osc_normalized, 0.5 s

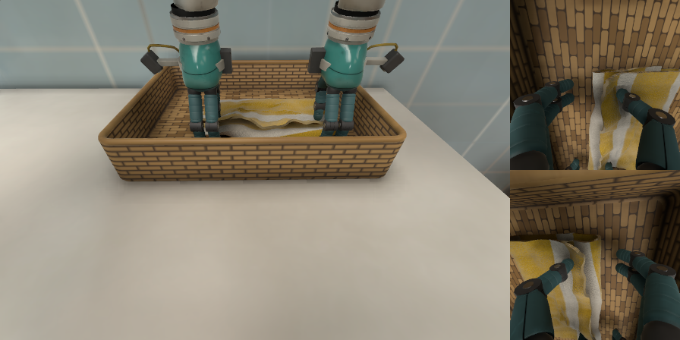R 543 -126 41, 12 -1 -99, -99 -2 -12, 62, tips 0 -40 145, 12 39 147, -12 39 147. L 540 77 40, 10 1 -99, 99 0 10, 62, tips 0 40 146, 12 -39 147, -12 -39 147. Base. Head 0 42. Camera 192 0 248, 74 0 -67, 0 -100 0

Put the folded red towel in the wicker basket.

[0.018, 0.001, 0.280, 0.000, 0.002, -0.013, 0.01, 0.000, 0.000, 0.000, 0.000, 0.000, 0.000, 0.000, 0.000, 0.000, 0.013, 0.005, 0.288, 0.001, 0.003, 0.014, 0.01, 0.000, 0.000, 0.000, 0.000, 0.000, 0.000, 0.000, 0.000, 0.000, 0.000, 0.000, 0.000, 0.000, 0.000]
